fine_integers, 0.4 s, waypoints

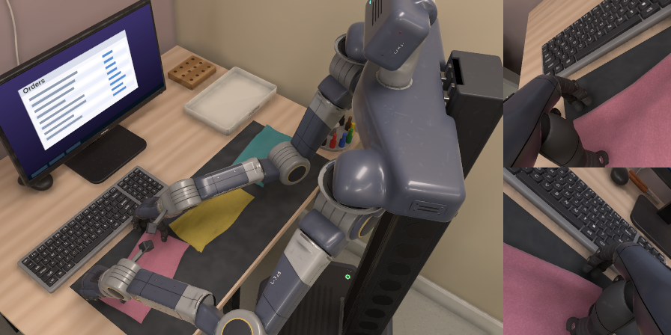R 550 79 738, -1 6 -100, 95 -32 -2, 63, tips 15 7 124, 24 86 125, 6 86 125, -10 40 66, -21 39 60. L 597 272 737, -3 -4 -100, -95 31 1, 65, tips 15 -6 124, 24 -86 126, 6 -85 125, -10 -40 66, -21 -39 59. Base. Camera 187 761 1843, 9 -66 -74, -98 -18 4
55012,7913,73791,-25106,-18040,-426,6343,1458,748,12446,2389,8603,12532,620,8579,12505,-1004,3998,6620,-2143,3930,5954,59664,27173,73690,18151,-25062,308,6457,1492,-599,12420,2405,-8570,12564,647,-8542,12458,-993,-4008,6581,-2146,-3934,5936,0,0,0

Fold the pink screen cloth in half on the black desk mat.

54535,8113,73456,-25055,-17996,-323,4968,1522,1513,12447,2388,7716,12532,621,8102,12581,-1006,4004,6549,-2085,3951,5958,59111,27387,73219,18103,-24988,216,4271,1495,-1346,12420,2404,-7770,12564,647,-8042,12558,-994,-4001,6581,-2122,-3925,5927,8,-1,-3
